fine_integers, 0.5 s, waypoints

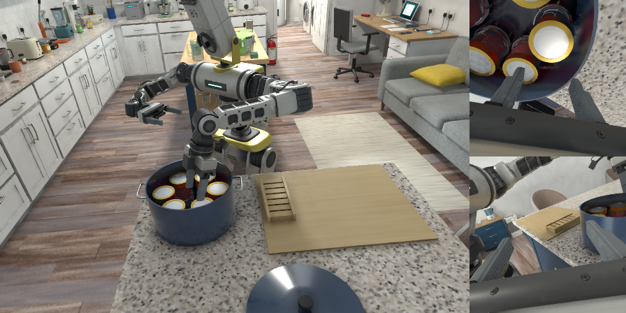R 298 -90 1130, -14 99 0, 99 14 1, 104. L 552 300 1095, 27 -10 -96, 33 95 -1, 64. Base. Camera 1036 888 1664, -64 -56 -53, -63 78 -7
29792,-9026,112979,-10953,-12796,-11161,10409,55181,29985,109457,4710,28148,-789,6391,0,0,0

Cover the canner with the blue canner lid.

29767,-9031,112966,-10954,-12798,-11162,10409,54525,44910,108713,-2146,25748,491,6391,0,0,1
